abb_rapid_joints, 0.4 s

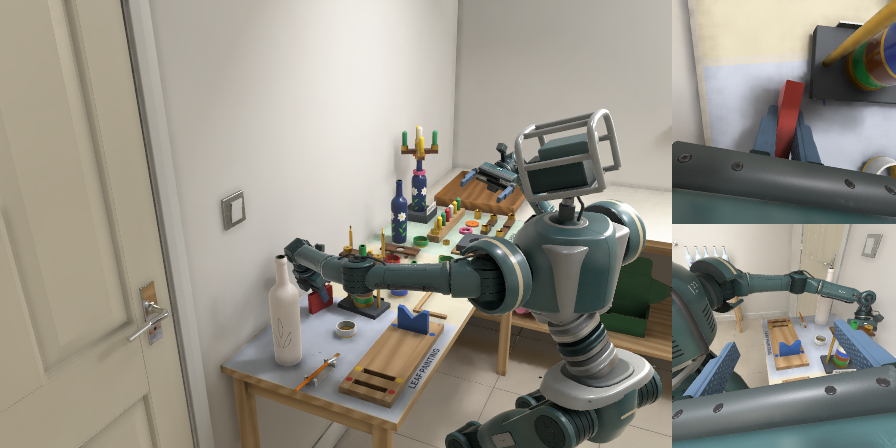R joints 56 26 -17 102 -55 88 -48, 388 -70 1092, -32 93 -16, 91 35 23, 110. L joints 84 47 -92 46 -63 77 -82, 595 375 780, 10 -42 -90, -97 -23 -1, 15. Torso joints 259. Base. Camera -861 1162 1708, 80 -46 -38, -52 -86 -4
T_ROB_R: MoveAbsJ [55.5,26.0,-16.7,101.7,-55.4,88.0,-48.3], vmax, fine, tool0;
T_ROB_R: g_MoveTo 110.0;
T_ROB_L: MoveAbsJ [83.8,46.5,-92.4,46.3,-63.0,77.0,-81.7], vmax, fine, tool0;
T_ROB_L: g_MoveTo 15.4;
Set_torso [258.9];
Set_base [0.0,0.0,0.0];

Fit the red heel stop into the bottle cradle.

T_ROB_R: MoveAbsJ [55.5,26.0,-16.7,101.8,-55.4,87.9,-48.2], vmax, fine, tool0;
T_ROB_L: MoveAbsJ [89.1,52.2,-93.3,56.9,-65.9,77.3,-69.8], vmax, fine, tool0;
T_ROB_L: g_MoveTo 0.3;
Set_base [-0.1,-0.1,0.0];
